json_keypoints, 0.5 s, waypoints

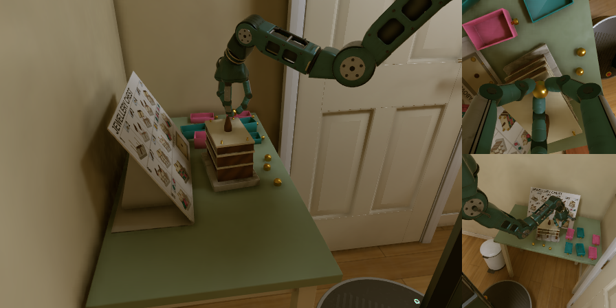R 597 -54 964, -1 0 -100, -92 39 1, 16, tips 0 -14 152, 15 9 151, -14 8 152. Base. Camera 254 797 1331, 33 -81 -49, -93 -37 -1
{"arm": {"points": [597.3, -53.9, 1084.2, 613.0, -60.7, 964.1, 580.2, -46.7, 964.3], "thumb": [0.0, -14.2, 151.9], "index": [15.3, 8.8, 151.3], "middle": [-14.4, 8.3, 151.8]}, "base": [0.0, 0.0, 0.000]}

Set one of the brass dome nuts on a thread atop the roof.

{"arm": {"points": [596.4, -54.0, 1080.0, 605.7, -57.8, 959.9, 586.6, -49.6, 960.0], "thumb": [0.0, -2.7, 146.6], "index": [0.5, 1.0, 143.4], "middle": [1.6, 0.3, 142.9]}, "base": [0.3, 0.0, 0.000]}
